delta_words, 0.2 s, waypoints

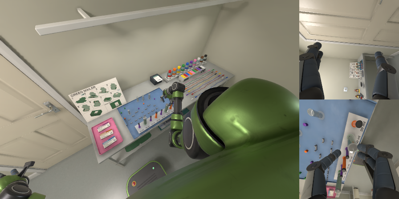R 155 736 546, 3 100 -3, 82 -4 -58, 40, tips 0 -29 145, 12 28 146, -12 28 146. L -642 510 24, -92 0 39, 0 100 0, 126, tips 0 75 145, 12 -74 147, -12 -74 147. Base. Head -33 52. Camera 899, 0 78 62, 100 0 0

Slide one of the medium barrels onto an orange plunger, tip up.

R left 49 up 20 away 32 ccw 1 open 2t500499500i500501501m500500500 L right 0 tipaway 0 B500500500
